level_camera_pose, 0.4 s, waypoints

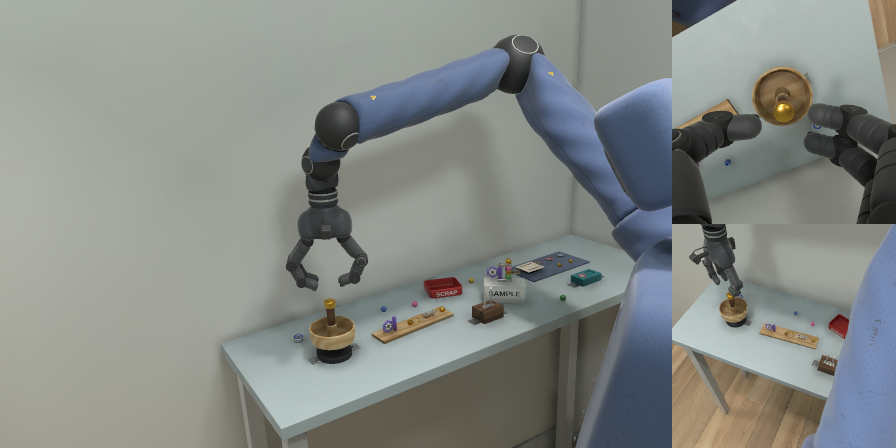R -56 485 1099, -3 100 -2, -100 -3 0, 40, tips 0 -32 158, 15 31 160, -15 31 160. Camera 1505, -3 30 95, 100 8 0
R486621525497600498400497500040t500500500i500500500m500500500

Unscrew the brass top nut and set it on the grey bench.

R487635526499600500400500509041i500499500m500499500
